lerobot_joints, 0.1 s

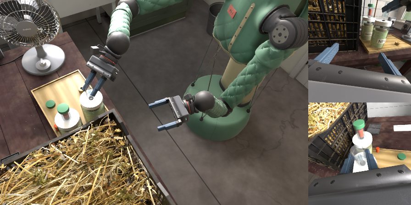R joints 72 16 -62 92 -145 61 39, 957 148 995, 76 45 -47, 51 -86 0, 31. L joints 14 -3 14 132 21 -66 153, 747 301 895, 98 -14 -13, -16 -98 -14, 110. Torso joints 511. Base. Camera 1039 751 1771, -30 -48 -82, -90 44 6
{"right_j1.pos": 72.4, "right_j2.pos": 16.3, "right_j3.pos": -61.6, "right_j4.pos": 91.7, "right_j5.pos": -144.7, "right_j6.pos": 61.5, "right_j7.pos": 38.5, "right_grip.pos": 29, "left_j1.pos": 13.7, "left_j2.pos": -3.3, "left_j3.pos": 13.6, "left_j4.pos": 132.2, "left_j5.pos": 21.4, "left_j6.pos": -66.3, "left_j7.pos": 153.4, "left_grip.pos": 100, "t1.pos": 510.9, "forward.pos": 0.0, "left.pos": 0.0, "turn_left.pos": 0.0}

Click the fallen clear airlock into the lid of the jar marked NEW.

{"right_j1.pos": 72.0, "right_j2.pos": 16.3, "right_j3.pos": -61.7, "right_j4.pos": 91.7, "right_j5.pos": -145.0, "right_j6.pos": 61.2, "right_j7.pos": 38.6, "right_grip.pos": 18, "left_j1.pos": 13.7, "left_j2.pos": -3.3, "left_j3.pos": 13.6, "left_j4.pos": 132.2, "left_j5.pos": 21.4, "left_j6.pos": -66.3, "left_j7.pos": 153.4, "left_grip.pos": 100, "t1.pos": 511.0, "forward.pos": 0.0, "left.pos": 0.0, "turn_left.pos": 0.0}
